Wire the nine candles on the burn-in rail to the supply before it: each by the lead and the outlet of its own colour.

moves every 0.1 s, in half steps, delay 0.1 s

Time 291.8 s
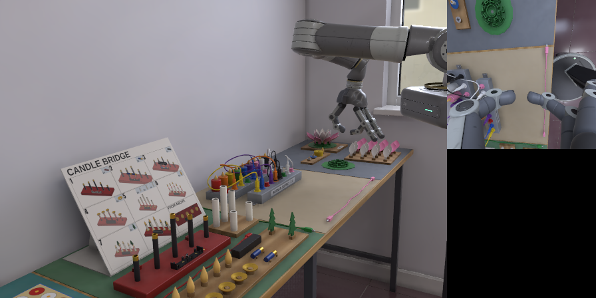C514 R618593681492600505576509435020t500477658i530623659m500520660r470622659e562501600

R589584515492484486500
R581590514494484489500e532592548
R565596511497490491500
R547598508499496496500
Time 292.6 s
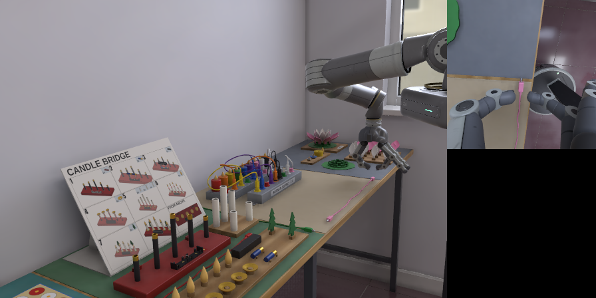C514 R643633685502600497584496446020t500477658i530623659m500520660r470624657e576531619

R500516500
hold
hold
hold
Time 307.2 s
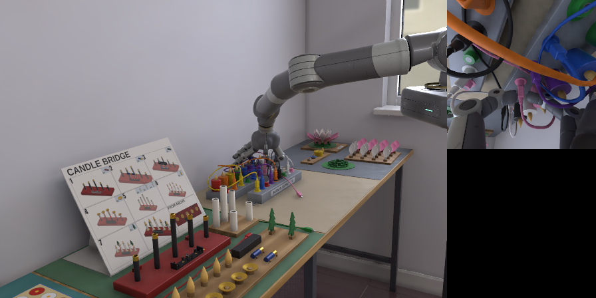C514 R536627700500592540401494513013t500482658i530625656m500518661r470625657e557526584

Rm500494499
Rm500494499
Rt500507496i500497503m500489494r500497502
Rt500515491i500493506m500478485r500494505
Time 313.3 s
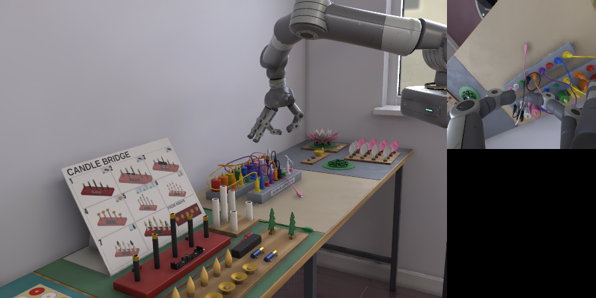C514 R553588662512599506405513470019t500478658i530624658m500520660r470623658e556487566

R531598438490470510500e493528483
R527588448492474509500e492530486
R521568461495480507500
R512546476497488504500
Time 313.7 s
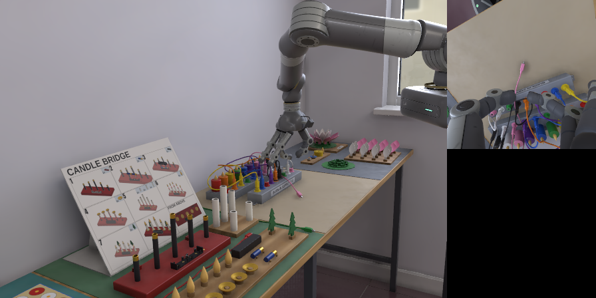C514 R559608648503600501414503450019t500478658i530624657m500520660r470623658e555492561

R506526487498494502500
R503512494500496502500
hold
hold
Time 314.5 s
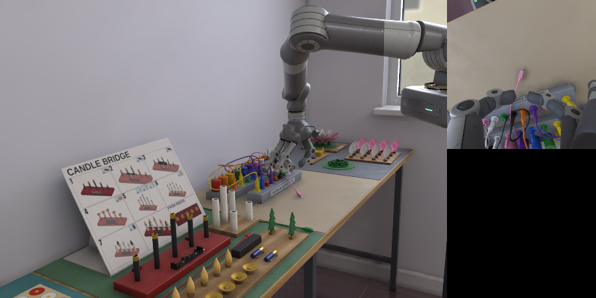C514 R560616646502600500416501445019t500478658i530624657m500520660r470623658e554495561

R509570493497496506500
R507570493e496544513
R503560496500498502500e497542508
R502542498e498534510
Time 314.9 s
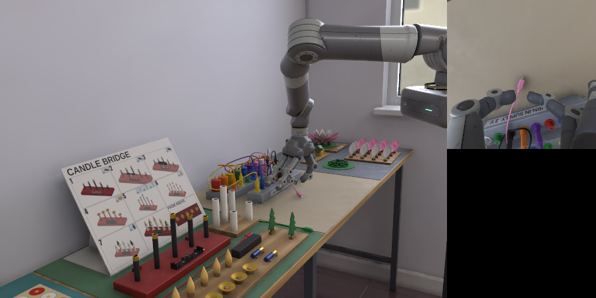C514 R562630644499600498417498444019t500478658i530624657m500520660r470623658e553503565

R502528498500500502500
R500514500
hold
Rr500502498
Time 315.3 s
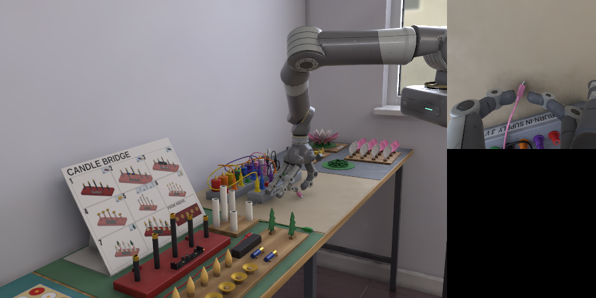C514 R562636644498600497418497443019t500478658i530624657m500520660r470623658e553508567

hold
hold
R498516502500494500500t500505500m500495500r500502498
R498532502500490500500
R500532500500494500500m500495500
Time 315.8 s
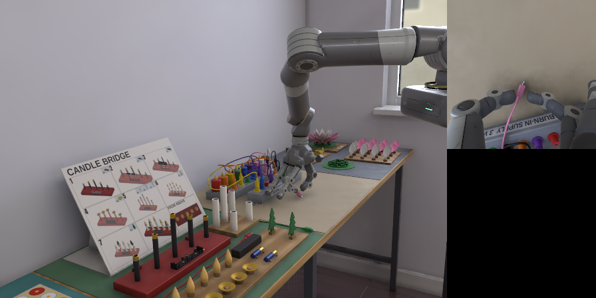C514 R562637644497600497420496441016t500479658i530624657m500518660r470626656e553509567

R501528496t500504500m500494500
R499522496t500503500m500495500
R499516496t500499499m500498499
Rt500501498i500497503m500496497r500492507
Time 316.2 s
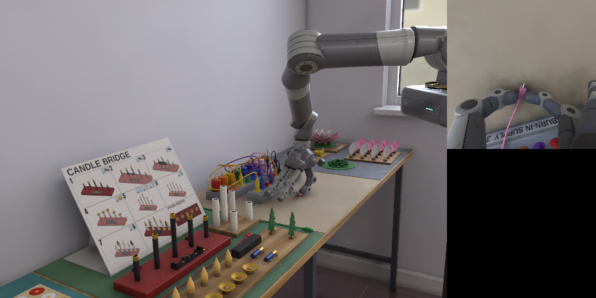C514 R562640645493600496421492440008t500483659i530624657m500514661r470630651e553511571

Rt500503497i500493506m500494496r500488511
R499508496i500493506
R501500496t500504498i500492506m500494498r500488511
R503484496502498488500t500503499i500492506m500498500r500488511
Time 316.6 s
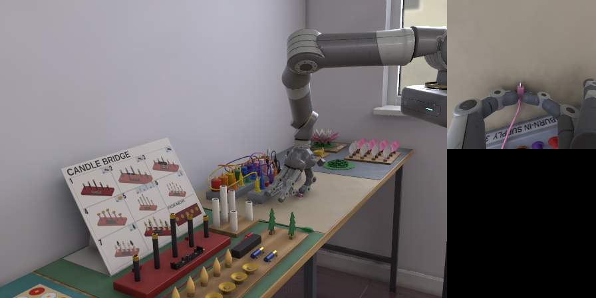C514 R561640645492600496421491439006t500483657i530618662m500512658r470627654e553510571

R503464496498498487500i500492506m500497499r500488511
R487442492493496493500t500504498i500492505m500495498r500493506e500466486
R470432483489494496500t500504498i500492505m500494497r500494504e503456494
R443454468484494497500t500505498i500492505e503464494
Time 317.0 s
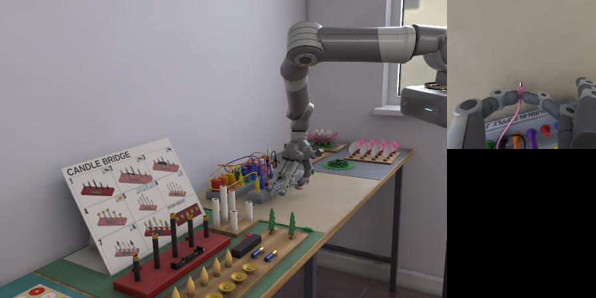C514 R559630643496600492422492438005t500483657i530609669m500512659r470614666e553505569

R416480455484494499500i500492505r500497502e501482492
R403496447484492501500i500492504e500494498
R403500447484492501500i500495502m500493497r500502498e500500500
R418504456486494502500i500497501
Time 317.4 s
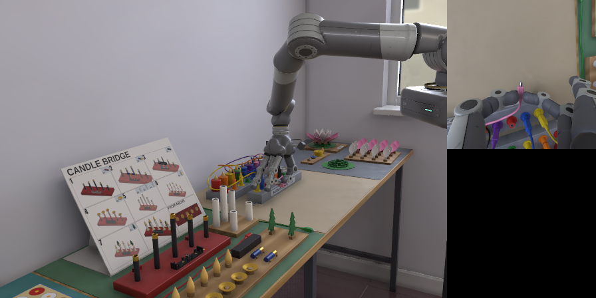C514 R541626633497598480426484435005t500484658i530599674m500512660r470606672e554500568

R437512467489496502500i500496501
R460522483494498501500
R480526497
R494518501
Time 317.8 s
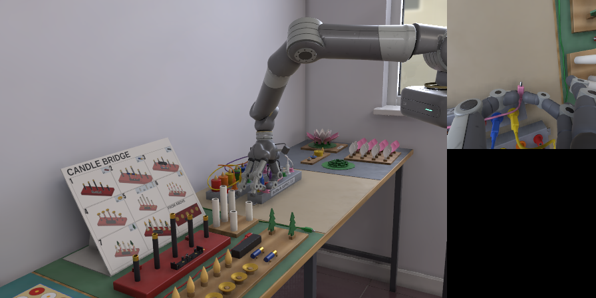C514 R529629627498596474427480434005t500484658i530595676m500512660r470602674e554502569

R498506500500500502500
R500500500
hold
hold
R500510500498498500500
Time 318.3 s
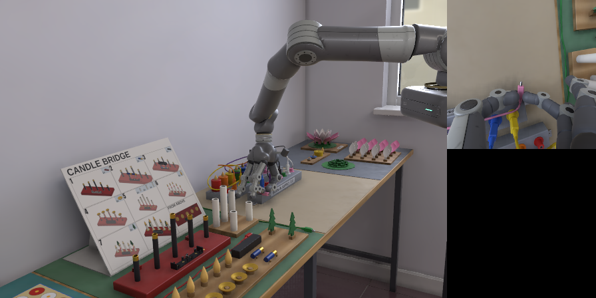C514 R529631627497596473428480434005t500484658i530594676m500512660r470602674e554504570

R500520500496498497500
R498526500493498493500
R498530502488498490500
R497528504488498490500
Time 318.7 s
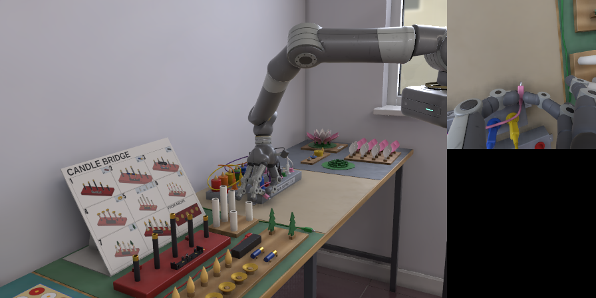C514 R529633626500596470428479434005t500484657i530594676m500512659r470602674e554507573

R497522504491498490500
R500510502495498495500
hold
hold
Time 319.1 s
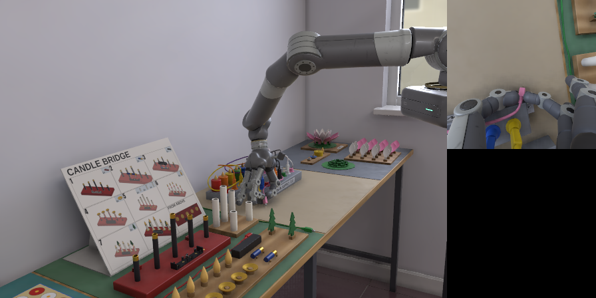C514 R529636627506593464428479434007t500484657i530594676m500514660r470602674e555512579

hold
R498508498
R497508495
R497508495
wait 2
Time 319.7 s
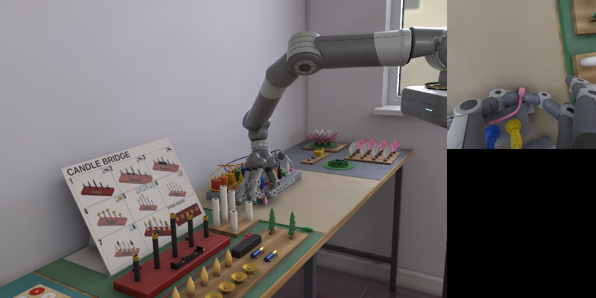C514 R529636626506593464428479434006t500484657i530594676m500514660r470602674e555512579

Rt500509496i500505498m500483491r500508494
R499504496t500515492i500506498m500474483r500509494
R501492492500500498500t500517490i500504499m500470480r500508495
R504472490505500495500t500517490m500470479
R508440491521500485500t500516490i500497501m500472480r500504497
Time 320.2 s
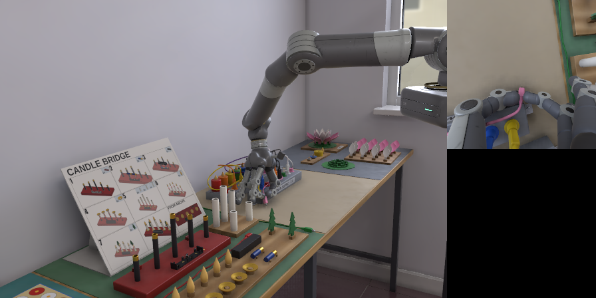C514 R529635625507593464428480434005t500485657i530600674m500513661r470606671e555511579

R508414491537500476500t500514492i500496502m500475483r500500499
R504406490548498470500t500516490m500472480e498472358
R500404498554496469500t500519488i500498501m500468476e506494357
R501396508546486481500
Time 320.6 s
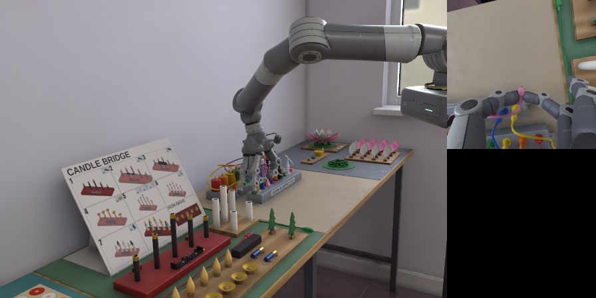C514 R531617625524597492427512432005t500485657i530596676m500513661r470603673e553502557

R503390517531472497500i500499500
R506388527512460512500
R508392536497452520500
R519418554488450522500
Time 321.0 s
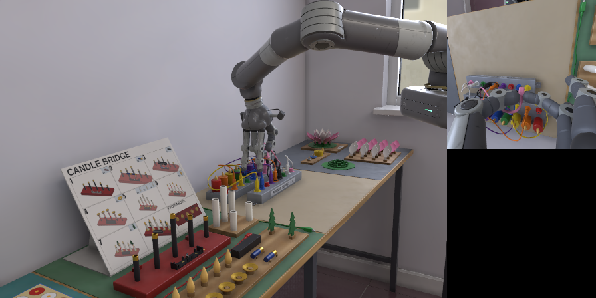C514 R531593630520597515444524421005t500485657i530595676m500513661r470602674e557494536

R529448570486452522500e507438556
R535470579484454520500
R541490590483454517500
R548504601483454517500e500486632
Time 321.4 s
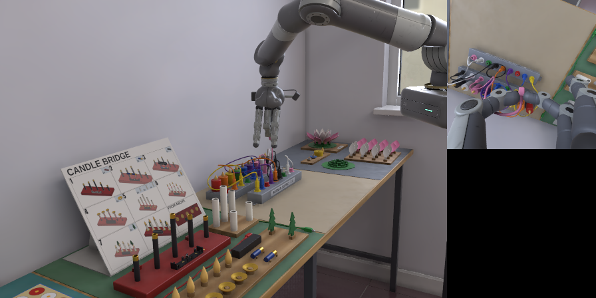C514 R537582645499600507474507404005t500485657i530595676m500513661r470602674e559478547

R552508610485452516500e503506638
R554508611487452514500e514512642
R554508611492452513500e524518636
R554510611496450511500
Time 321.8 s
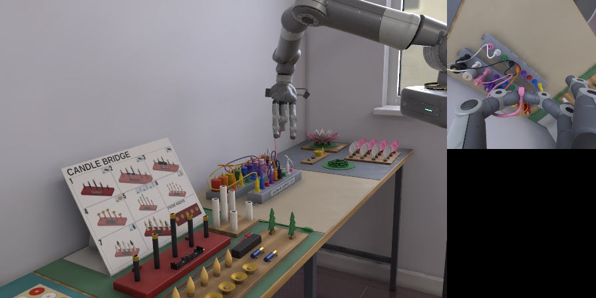C514 R549584669488599493511494401005t500485657i530595676m500513661r470602674e561478578

R554514611498448510500
R549524604498452510500
R538556575499468508500
R523586546499484504500
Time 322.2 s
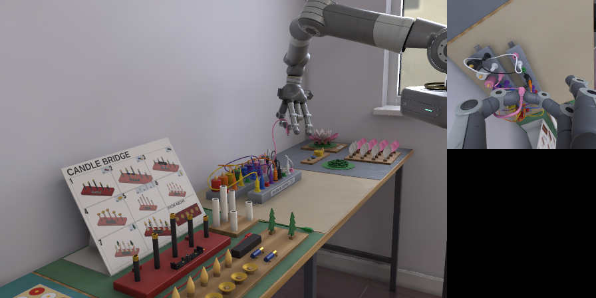C514 R560589692485598485546494412005t500485657i530595676m500513661r470602674e569485607

R509602518502494502500
R501604504
R498594498
R499576496e495554503
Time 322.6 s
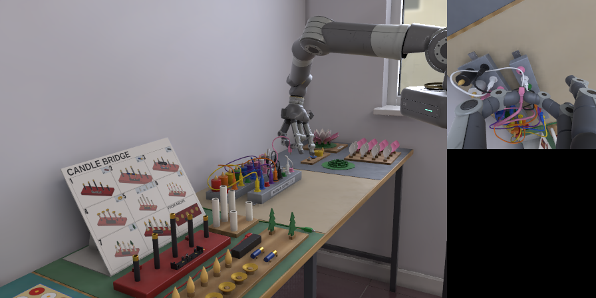C514 R562611696485598484551494414005t500485657i530595676m500513661r470602674e573500617

R498550498502500500500
R500530498t500518489i500499501m500469477r500506496
R500514498t500515492i500496502m500474482r500504498
Rt500512494i500492503m500478487r500502499
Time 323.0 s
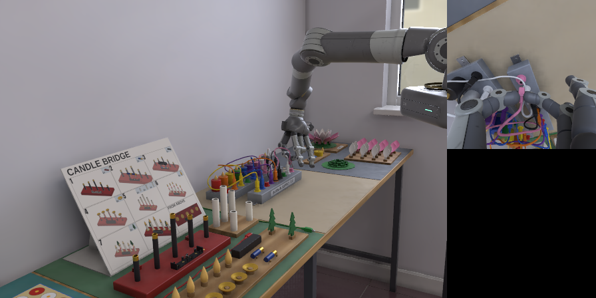C514 R562621696485598484551494414005t500485657i530595676m500513661r470602674e573508619

R498498500t500509496i500495502m500482490r500503498
Ri500499500r500502499
Rt500509495i500504499r500502498
hold
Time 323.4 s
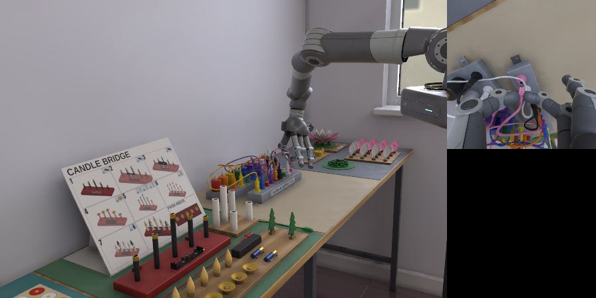C514 R562621696485598485551495414005t500485658i530589678m500513661r470604673e573509618

hold
Ri500502499r500497502
R502504498505500505500r500494503
R502510498512500510500
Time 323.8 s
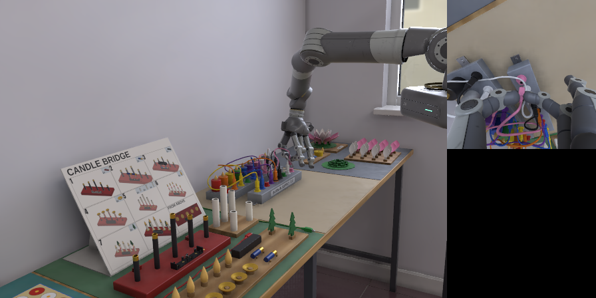C514 R562621696484598485551495414005t500485657i530593677m500513661r470605672e573509618

R503510496511500508500r500498501
R502508498r500497501
R500510500
R500514500t500511494m500480487
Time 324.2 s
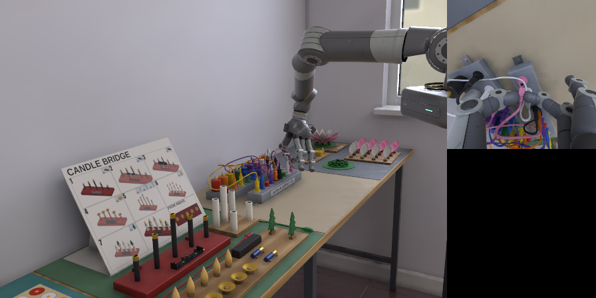C514 R562623696479597491551503414005t500485657i530594677m500513661r470599675e571508616

R500518500t500513493m500477485r500497501
R498520500t500515492m500474483
R498524500t500516491m500471480r500498501
R498528498t500518490m500468478
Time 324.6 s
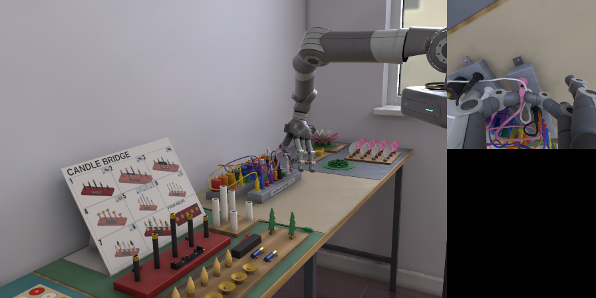C514 R563623696479597491551503414006t500485656i530594677m500514660r470595676e571508616

R496530497t500519489m500466476
R498520500
R496522497
R496526497
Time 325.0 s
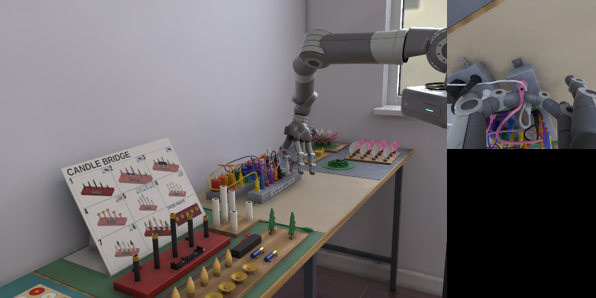C514 R563626696479597491551503414005t500485656i530594677m500514661r470595676e571510617

hold
hold
hold
hold
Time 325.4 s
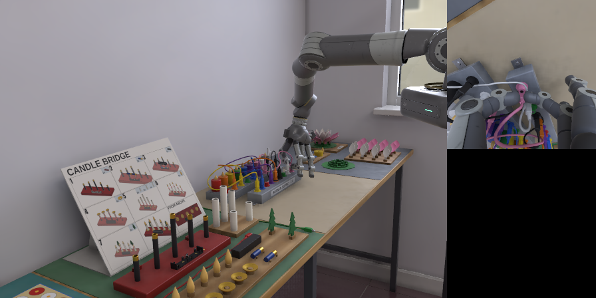C514 R562628696479597491551503414005t500485656i530594677m500514661r470595676e572512617

R500498500
R500490500
R500486500
R500486500
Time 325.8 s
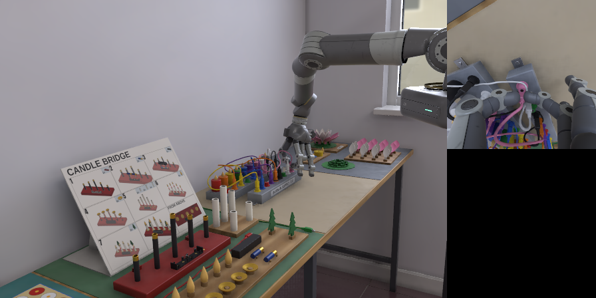C514 R562627696480597491551503414005t500485657i530594677m500514661r470595676e571511616

R500492498
hold
hold
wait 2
R502480502t500516490i500499500m500470479r500499500
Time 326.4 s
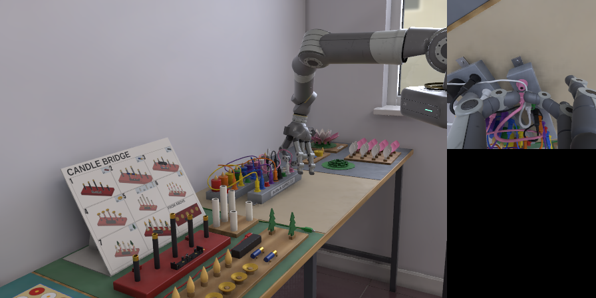C514 R562626696480597491551503414005t500485657i530594677m500514661r470595676e571509616

R506458503t500513493m500475484r500498501
R509438506t500510495m500480488
R518434503500500498500t500508496m500482490
R538446494502502486500t500507496m500484491
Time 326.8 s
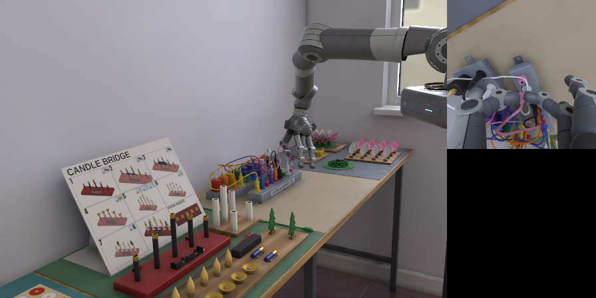C514 R563618696480597491551503414005t500485657i530593677m500514661r470593677e571504615

R560468482504506474500t500507497i500501500m500486492r500501499
R574490472506506465500t500506497e466514450
R585506468505506458500m500488493e463536443
R585518466506504454500t500506497e465554443
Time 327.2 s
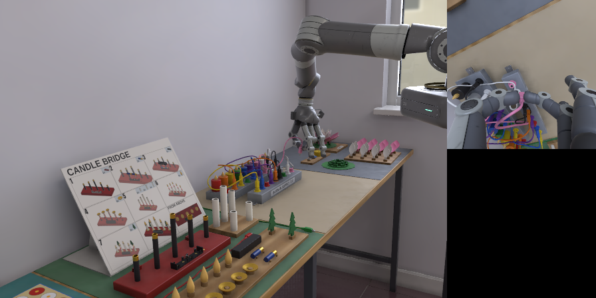C514 R576610693496600495548497412006t500485657i530594677m500513661r470593677e566500607

R580526469506504454500m500489494e471564446
R561544476503502468500t500505498
R539562484501500482500
R521572493
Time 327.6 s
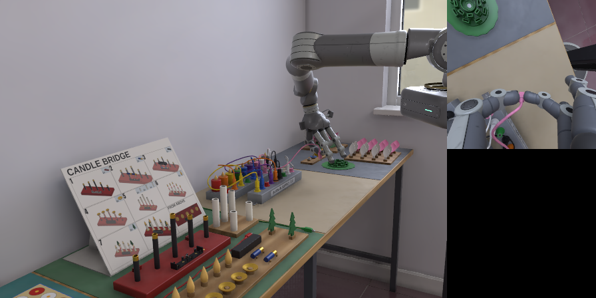C514 R593615687524597498544487411006t500484658i530594677m500514661r470594676e561512598

R507574497
R498568498
R494558497
R487540494m500490494
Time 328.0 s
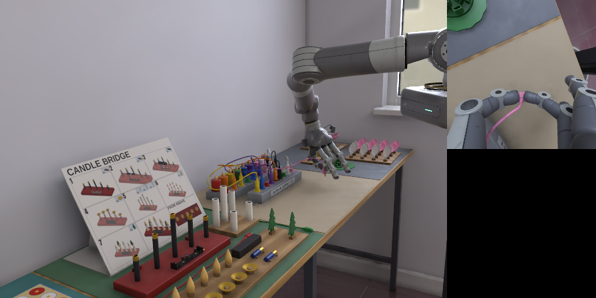C514 R595631685528596498543485411006t500484658i530594677m500514661r470594676e562522599

R482526489
R476520488499502506500
R478520488498502512500
R481512493497502516500
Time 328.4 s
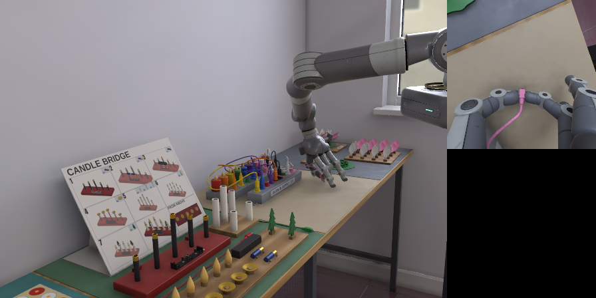C514 R591638683526596497543486411007t500484658i530594677m500514661r470594676e562525599

R483508491497502518500
R483506491495502517500e506488515
R485506493495502515500
R490504496
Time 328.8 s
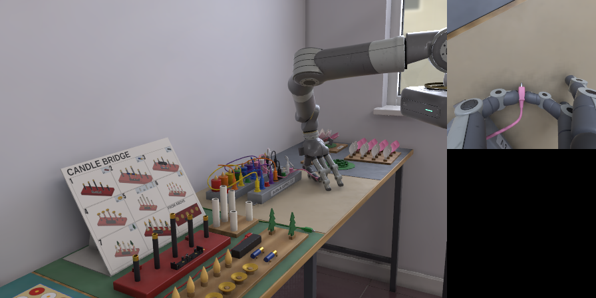C514 R587640682515599494543489410007t500484658i530594677m500514661r470595676e563522601

hold
hold
hold
R502502500
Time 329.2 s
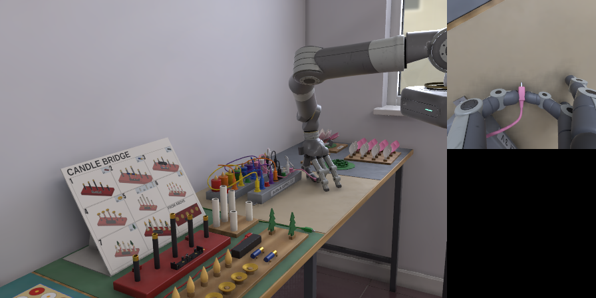C514 R586640681511599493543489410007t500484658i530594677m500514661r470595676e563522602

Rt500506497m500490496
Rt500504498m500493498r500499501
Rt500501499m500498499r500499500
Rt500499500m500501500r500499500
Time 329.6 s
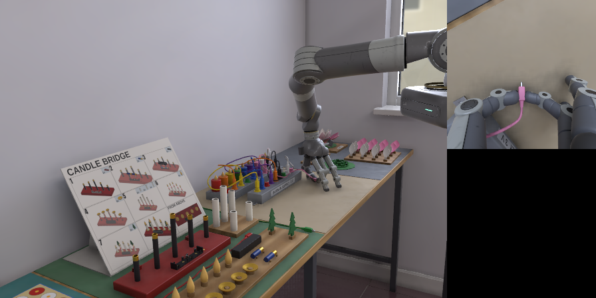C514 R586640681511599493543489410007t500484658i530594677m500514661r470596676e563522602

Rt500497500m500502499r500500499
Rt500496500m500503499r500500501
Rt500495500i500502499m500504499r500501500
Rt500495500i500516492m500504500r500509496
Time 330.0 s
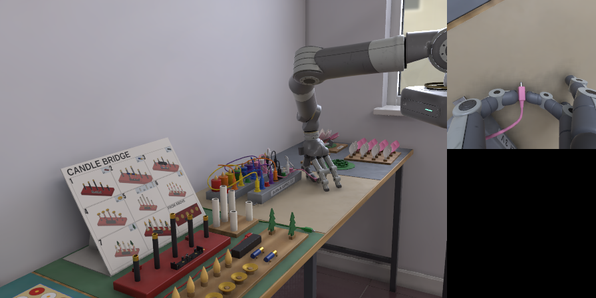C514 R586640681511599493543489410013t500481658i530594677m500517661r470596675e563522602

Rt500497500i500520488m500503500r500518490
Ri500521487r500528481
Ri500514490r500520486
R502496500502500502500i500511491
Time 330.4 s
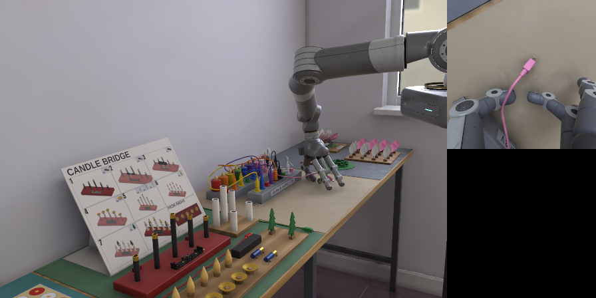C514 R586640681511599493543489410019t500478658i530615665m500520661r470617663e563522602

R504488503503500507500i500507494
R508480503504500511500r500501499
R510478504504500513500r500501499
R508480503502500511500i500501499
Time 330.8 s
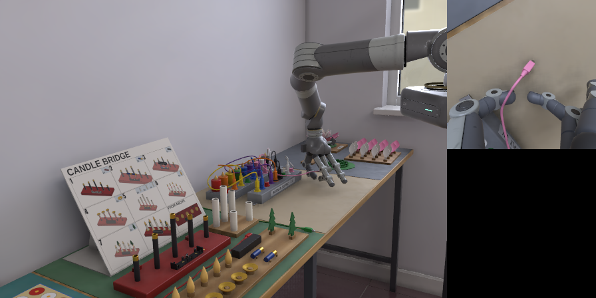C514 R587637682505600496543494410020t500477658i530623658m500521661r470624658e563519602

Ri500501499
hold
R498500500500500500500
hold
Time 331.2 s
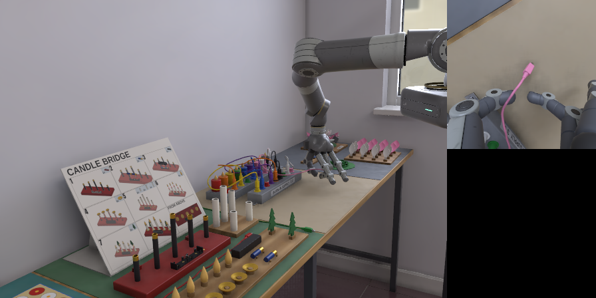C514 R588636682502600497543496410020t500477658i530624657m500521661r470624657e563516603

hold
R502500498500502500500
R506502489502506500500
R512506480504512503500
